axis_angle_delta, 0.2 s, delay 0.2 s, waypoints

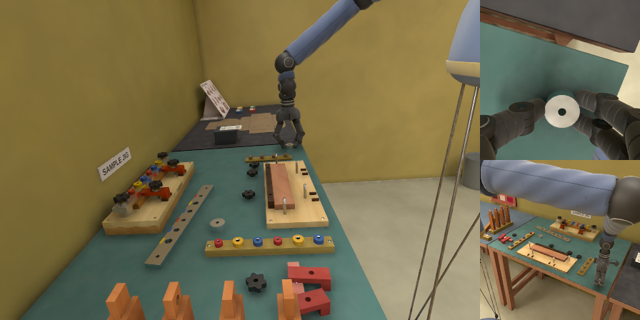R 549 -632 24, 0 0 -100, -94 -34 0, 30, tips 0 -27 177, 15 27 178, -15 25 178. Camera 511 585 426, 21 -91 -36, -98 -19 -9

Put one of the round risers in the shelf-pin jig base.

position: 0.2 0.9 2.1; rotation: 0.25 -0.67 -0.70 0.7; gripper: 1.4; thumb: 0.0 1.3 -0.4; index: 0.0 -1.0 -0.3; middle: 0.0 -0.8 -0.2
